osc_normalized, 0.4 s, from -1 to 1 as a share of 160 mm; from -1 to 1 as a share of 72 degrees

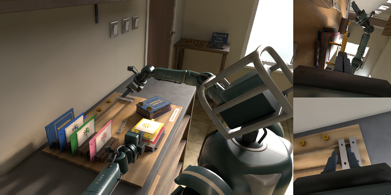R 746 -167 59, 59 23 -78, 37 -93 1, 30. L 401 61 78, 38 -91 -15, 5 -14 99, 1. Base. Camera -79 580 625, 59 -66 -47, -73 -68 4

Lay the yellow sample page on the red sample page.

[0.001, 0.000, -0.044, -0.001, 0.010, -0.007, 0.46, -0.005, -0.005, -0.021, -0.001, 0.003, 0.000, 1.00, 0.000, 0.000, 0.000]
